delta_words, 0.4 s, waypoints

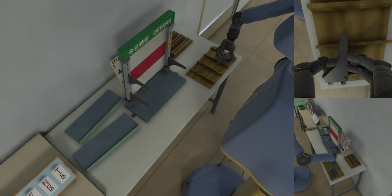R 573 1373 1346, -2 100 3, -67 -4 74, 24, tips 0 -26 159, 15 20 160, -15 22 160. Base. Camera 1399, -1 81 58, 100 1 0

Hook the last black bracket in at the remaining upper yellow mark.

R left 15 up 44 near 2 tipnear 1 ccw 5 tipleft 8 close 15t500509496i500494497m500492497 B500500500
